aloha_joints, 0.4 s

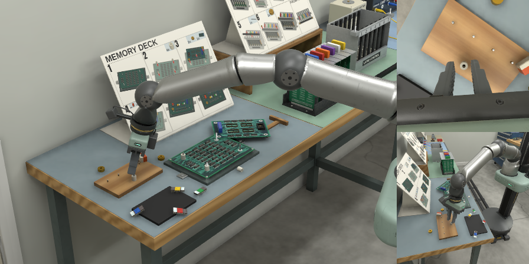R joints -16 66 -1 44 2 55 -5, 781 215 56, 24 9 -97, 35 -94 0, 23. Torso joints 506. Base. Camera -7 1537 1004, 36 -80 -48, -92 -40 -2
[-0.282, 1.150, -0.015, 0.766, 0.038, 0.964, -0.095, 0.21, 0.506, 0.000, 0.000, 0.000]

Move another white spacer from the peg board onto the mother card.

[-0.279, 1.166, -0.013, 0.781, 0.039, 0.932, -0.099, 0.21, 0.506, 0.000, 0.000, 0.000]
